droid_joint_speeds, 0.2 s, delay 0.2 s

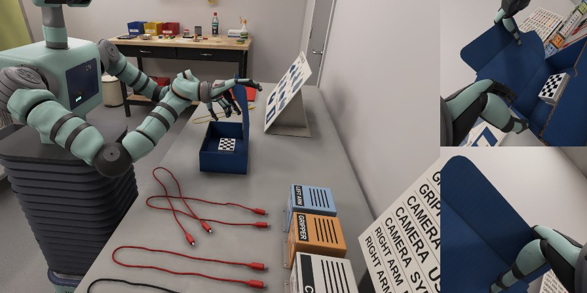R joints 61 26 -39 98 0 -78 85, 663 -64 236, 82 -1 -57, 57 0 82, 81, tips 12 -11 103, 17 89 104, 4 90 105. L joints 38 32 -23 114 43 -72 44, 566 105 102, 43 -20 -88, -80 37 -47, 44, tips 12 -13 105, 18 -70 105, 3 -69 106. Torso joints 225. Base. Camera 655 -860 532, -8 86 -50, 99 10 1

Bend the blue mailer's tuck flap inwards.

[0.00, 0.00, 0.00, 0.01, 0.00, -0.01, 0.00, 0.00, 0.000, 0.000, 0.000, 0.000, 0.000, 0.000, 0.000, 0.000, 0.000, 0.00, 0.00, 0.00, 0.01, 0.00, -0.01, 0.00, 0.27, 0.000, 0.000, 0.000, 0.000, 0.000, 0.000, 0.000, 0.000, 0.000, 0.000, 0.000, 0.000, 0.00]
